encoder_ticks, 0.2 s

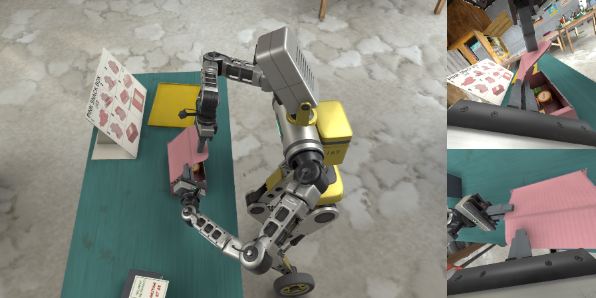R joints 86 34 -72 121 83 -88 81, 389 -38 202, 23 27 -93, 11 -96 -26, 0. L joints 62 45 -85 94 -6 39 27, 441 4 149, 2 -100 -1, -73 -1 -68, 5. Torso joints 378. Base. Camera 386 942 1422, -5 -62 -78, -100 10 -1
3028,2431,1226,3420,2992,1045,2973,0,2748,2557,1081,3123,1981,2492,2351,5,378,0,0,2048

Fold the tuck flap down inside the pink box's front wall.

2987,2444,1198,3459,2943,1068,2995,0,2738,2556,1089,3122,1984,2493,2339,4,378,0,0,2048
